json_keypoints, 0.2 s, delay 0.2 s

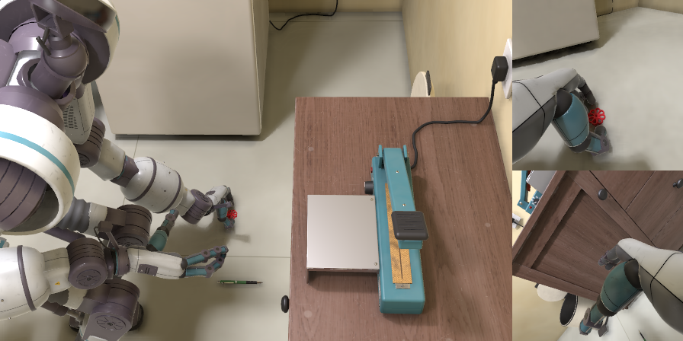R 361 -6 600, 52 83 -22, 79 -56 -24, 119, tips 21 -14 152, 30 130 154, 6 130 155. L 353 495 5, 36 3 -93, 8 -100 0, 33, tips 24 -22 138, 24 -95 140, 8 -54 93. Camera 616 -901 1879, -8 64 -76, 100 6 -5
{"right": {"points": [299.0, -105.3, 626.9, 306.1, 32.8, 616.8, 416.3, -45.1, 583.8], "thumb": [21.3, -13.6, 151.9], "index": [29.9, 129.6, 153.6], "middle": [5.8, 130.2, 154.5]}, "left": {"points": [310.6, 491.2, 117.1, 355.4, 468.4, 5.0, 351.0, 521.0, 5.0], "thumb": [23.7, -21.6, 137.7], "index": [23.6, -95.2, 139.5], "middle": [8.2, -54.3, 93.1]}}

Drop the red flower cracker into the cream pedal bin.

{"right": {"points": [299.2, -105.0, 626.9, 306.3, 33.1, 616.8, 416.5, -44.9, 583.8], "thumb": [21.2, -13.5, 151.9]}, "left": {"points": [312.8, 491.8, 111.0, 357.2, 472.2, -1.2, 353.2, 519.5, -1.0], "thumb": [23.9, -26.1, 133.5], "index": [24.6, -90.0, 135.3], "middle": [8.2, -54.3, 92.4]}}
